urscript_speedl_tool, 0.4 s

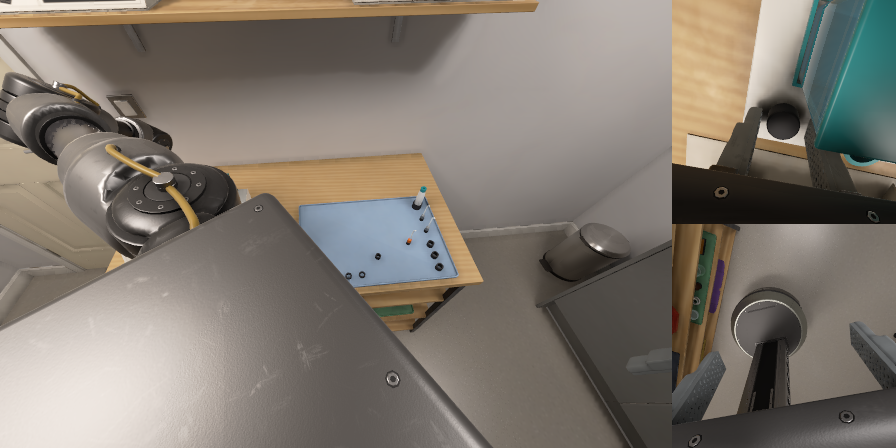R 409 339 -12, 0 100 0, 62 0 -78, 110. L -499 653 542, 0 100 0, 99 0 12, 39. Base. Head 52 54. Camera 752, 0 81 59, 100 0 0

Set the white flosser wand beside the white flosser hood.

speedl(in_tool([0.000, 0.000, 0.000, 0.00, 0.00, 0.00]), a=5) # right
rq_move(0) # right
speedl(in_tool([-0.004, 0.047, -0.101, 0.00, 0.00, 0.00]), a=5) # left
rq_move(171) # left
set_base([0.000, 0.000, 0.000])
set_head([0.00, 0.00])
